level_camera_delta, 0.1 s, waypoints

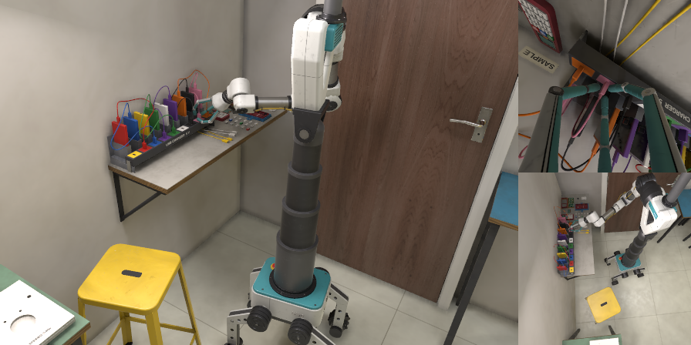R -241 835 1848, -66 62 42, -51 4 -86, 19, tips 0 -17 199, 11 8 199, -15 9 199. Base. Camera 1737, 2 52 85, 100 -4 0

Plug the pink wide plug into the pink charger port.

R506494495500499500504t500501499i508501501m500500500 B500500500
